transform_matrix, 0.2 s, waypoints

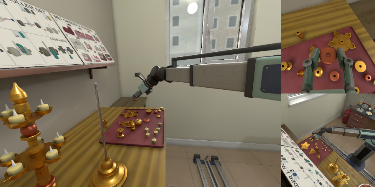R 667 -653 175, 70 -25 -67, -32 -95 1, 43. Camera 474 121 403, 19 -95 -25, -98 -18 -6
matrix: 0.639 -0.324 0.697 0.667 -0.212 -0.946 -0.245 -0.653 0.739 0.009 -0.674 0.175; gripper: 0.043

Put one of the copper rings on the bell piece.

matrix: 0.658 -0.224 0.719 0.668 -0.151 -0.975 -0.165 -0.588 0.738 0.000 -0.675 0.211; gripper: 0.034
